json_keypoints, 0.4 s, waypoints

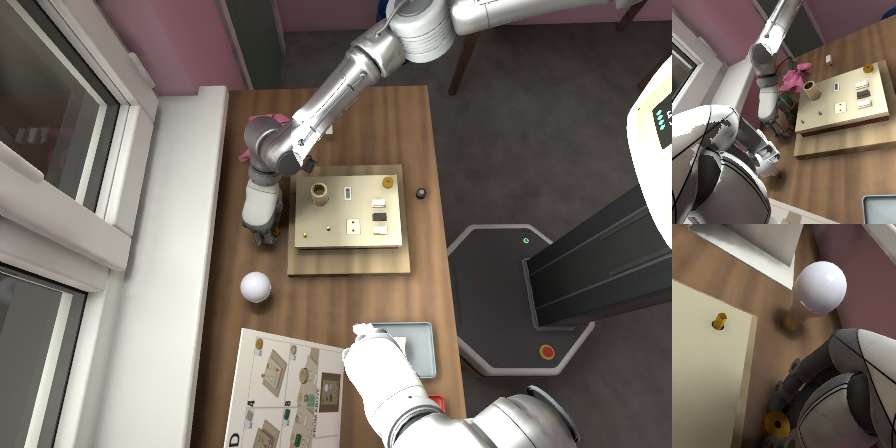R 746 -40 17, 0 -1 -100, 34 94 -1, 17, tips 16 34 134, 26 68 136, 6 66 135, -11 47 60. L 531 269 288, 0 0 -100, -51 86 1, 73, tips 9 10 133, 16 -111 135, 7 -47 80, -11 -43 71. Base. Camera 578 290 871, 2 -37 -93, -100 0 -3
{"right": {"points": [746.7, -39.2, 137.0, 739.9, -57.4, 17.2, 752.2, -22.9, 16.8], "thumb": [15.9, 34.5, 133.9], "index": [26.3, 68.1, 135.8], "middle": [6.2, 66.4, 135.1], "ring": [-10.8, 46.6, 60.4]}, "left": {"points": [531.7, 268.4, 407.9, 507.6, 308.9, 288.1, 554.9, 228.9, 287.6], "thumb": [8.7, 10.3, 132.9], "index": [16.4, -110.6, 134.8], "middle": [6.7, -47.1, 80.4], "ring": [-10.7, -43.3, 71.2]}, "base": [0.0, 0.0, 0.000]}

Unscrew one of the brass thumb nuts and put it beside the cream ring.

{"right": {"points": [745.9, -39.0, 137.3, 739.2, -58.8, 17.5, 752.5, -21.6, 17.1], "thumb": [16.0, 33.7, 133.9], "index": [26.5, 70.1, 136.1], "middle": [6.2, 68.3, 135.2], "ring": [-10.8, 46.7, 60.4]}, "left": {"points": [531.4, 268.0, 407.8, 507.5, 308.4, 288.1, 554.5, 228.7, 287.6], "thumb": [8.3, 9.7, 133.4], "index": [16.3, -112.3, 134.8], "middle": [6.7, -47.1, 80.6], "ring": [-10.7, -43.3, 71.1]}, "base": [0.1, 0.0, 0.000]}
